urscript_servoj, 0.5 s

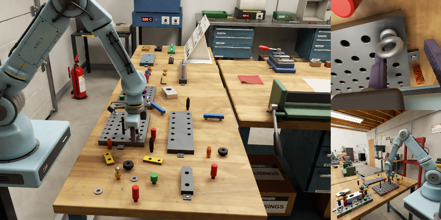R joints -12 33 4 122 -12 29 13, 471 108 38, 1 0 -100, -2 -100 0, 47. Torso joints 568. Base. Camera 617 -812 600, -4 89 -45, 100 5 2
servoj([-0.2049, 0.5726, 0.0651, 2.1343, -0.2095, 0.4976, 0.2259])
rq_move(88)
set_torso([0.568])
set_base([0.000, 0.000, 0.0000])

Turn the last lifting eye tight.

servoj([-0.1641, 0.6086, 0.0719, 2.0503, -0.2237, 0.5522, 0.1724])
set_base([0.000, 0.000, -0.0003])
